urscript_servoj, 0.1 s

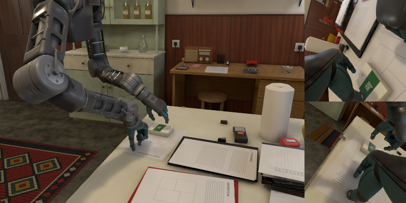R joints 0 56 -57 113 38 -29 -13, 268 -153 15, 0 0 -100, 44 90 0, 21, tips 15 21 124, 15 70 125, 6 43 75, -10 40 66. L joints -1 9 -58 101 -36 -72 23, 369 -13 69, 23 41 -88, -86 51 1, 35, tips 15 -12 124, 15 -81 125, 6 -44 74, -10 -40 66. Torso joints 472. Base. Camera 323 -1153 539, 1 95 -32, 100 -1 -1
servoj([-0.0062, 0.9754, -0.9985, 1.9793, 0.6612, -0.5045, -0.2294]) # right
rq_move(200) # right
set_thumb([0.015, 0.021, 0.124]) # right
set_index([0.015, 0.070, 0.125]) # right
set_middle([0.006, 0.043, 0.075]) # right
set_ring([-0.010, 0.040, 0.066]) # right
servoj([-0.0110, 0.1523, -1.0073, 1.7610, -0.6247, -1.2501, 0.4095]) # left
rq_move(162) # left
set_thumb([0.015, -0.012, 0.124]) # left
set_index([0.015, -0.081, 0.125]) # left
set_middle([0.006, -0.044, 0.074]) # left
set_ring([-0.010, -0.040, 0.066]) # left
set_torso([0.472])
set_base([0.000, 0.000, 0.0000])

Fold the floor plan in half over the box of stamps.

servoj([-0.0637, 0.9558, -0.9625, 1.9849, 0.5822, -0.5063, -0.1663]) # right
rq_move(202) # right
set_thumb([0.015, 0.023, 0.124]) # right
set_index([0.015, 0.073, 0.126]) # right
set_middle([0.006, 0.043, 0.074]) # right
servoj([-0.0131, 0.1547, -1.0075, 1.7659, -0.6245, -1.2523, 0.4083]) # left
set_thumb([0.015, -0.013, 0.124]) # left
set_index([0.015, -0.082, 0.126]) # left
set_middle([0.006, -0.044, 0.075]) # left
